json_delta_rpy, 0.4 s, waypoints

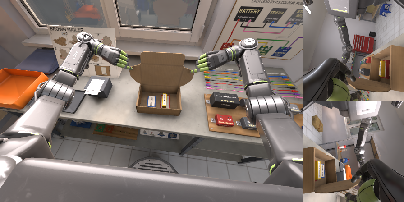R 558 -162 203, 21 72 -67, -73 57 38, 14, tips 15 26 124, 16 67 125, 6 44 74, -10 40 66, -21 39 60. L 555 170 197, 24 -71 -66, 72 59 -37, 13, tips 15 -27 124, 15 -68 125, 6 -44 74, -10 -40 66, -21 -39 59. Base. Head 6 56. Camera 96 7 591, 56 6 -83, 10 -100 0

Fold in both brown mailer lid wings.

{"right": {"position": {"x": 0.0, "y": 17.9, "z": -11.4}, "rotation": {"roll": 0.9, "pitch": 0.7, "yaw": -3.6}, "grip": 0.05, "thumb": {"thumb_x": 0.0, "thumb_y": 2.8, "thumb_z": -0.2}, "index": {"index_x": -0.3, "index_y": -1.8, "index_z": -0.2}, "middle": {"middle_x": -0.2, "middle_y": -0.5, "middle_z": -0.4}, "ring": {"ring_x": 0.0, "ring_y": 0.7, "ring_z": -0.1}, "little": {"little_x": 0.8, "little_y": -0.5, "little_z": -0.2}}, "left": {"position": {"x": -1.5, "y": -20.5, "z": -7.8}, "rotation": {"roll": -1.2, "pitch": 0.5, "yaw": 2.7}, "grip": 0.00, "thumb": {"thumb_x": 0.8, "thumb_y": -10.9, "thumb_z": -1.8}, "index": {"index_x": 1.1, "index_y": 9.3, "index_z": -2.0}, "middle": {"middle_x": 0.0, "middle_y": 0.0, "middle_z": -3.6}, "ring": {"ring_x": -0.2, "ring_y": 0.0, "ring_z": -3.4}, "little": {"little_x": 0.3, "little_y": 0.0, "little_z": -3.2}}, "base": {"forward": 0.0, "left": 0.4, "turn_left": 0.0}, "head": {"pan": 0.2, "tilt": 0.0}}
